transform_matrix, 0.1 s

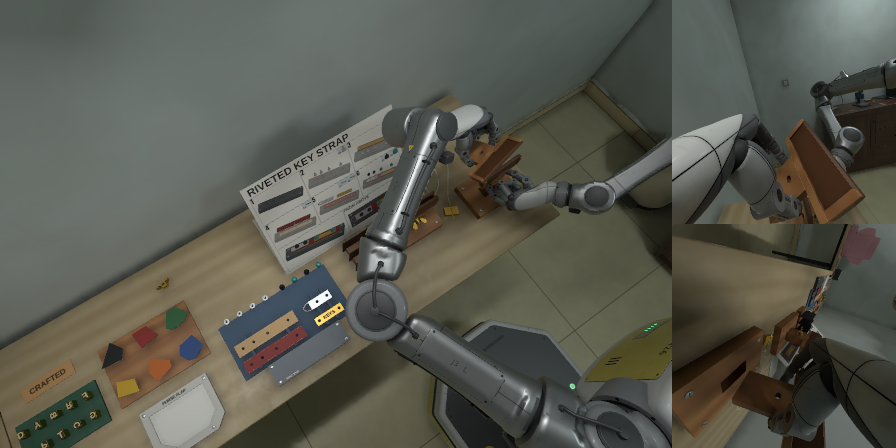R 576 -130 106, 93 -7 -37, 1 99 -16, 29, tips 13 17 134, 18 76 136, 7 48 67, -11 47 60. L 611 -28 315, -41 -38 -83, -15 92 -35, 34, tips 12 -8 134, 17 -67 135, 7 -48 68, -11 -47 60. Base. Camera 380 517 1135, 30 -20 -93, -56 -83 0
right matrix: -0.375 0.008 0.927 0.576 -0.143 0.988 -0.066 -0.130 -0.916 -0.157 -0.369 0.106; gripper: 0.029; thumb: 0.013 0.017 0.134; index: 0.018 0.076 0.136; middle: 0.007 0.048 0.067; ring: -0.011 0.047 0.060
left matrix: -0.901 -0.153 -0.406 0.611 0.015 0.924 -0.382 -0.028 0.434 -0.350 -0.830 0.315; gripper: 0.034; thumb: 0.012 -0.008 0.134; index: 0.017 -0.067 0.135; middle: 0.007 -0.048 0.068; ring: -0.011 -0.047 0.060
base: 0.000 0.000 0.000

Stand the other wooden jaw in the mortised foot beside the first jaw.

right matrix: -0.403 0.031 0.915 0.578 -0.101 0.992 -0.078 -0.130 -0.909 -0.124 -0.397 0.098; gripper: 0.014; thumb: 0.021 0.053 0.124; index: 0.021 0.044 0.123; middle: 0.007 0.048 0.068; ring: -0.011 0.046 0.060
left matrix: -0.901 -0.155 -0.406 0.611 0.013 0.924 -0.381 -0.028 0.434 -0.349 -0.831 0.316; gripper: 0.019; thumb: 0.012 -0.045 0.127; index: 0.023 -0.035 0.121; ring: -0.011 -0.046 0.060
